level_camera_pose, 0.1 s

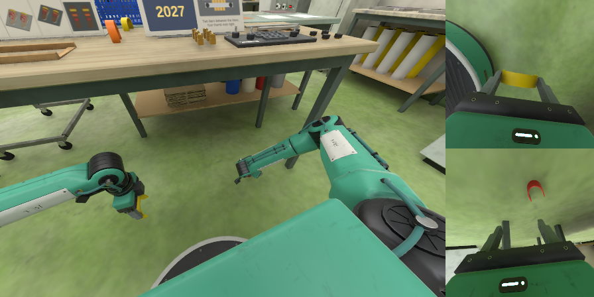R 198 751 540, 44 75 49, -75 1 66, 78. L -298 521 225, -1 100 -1, -31 0 95, 78. Base. Head -23 46. Camera 921, 0 72 69, 100 0 0
R550688385544575549425501566078 L426630306499600499469500595078 B500500500 E500500

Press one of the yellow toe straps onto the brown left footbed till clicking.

R548695393539566564414500552078 L426630306500600499469501595070
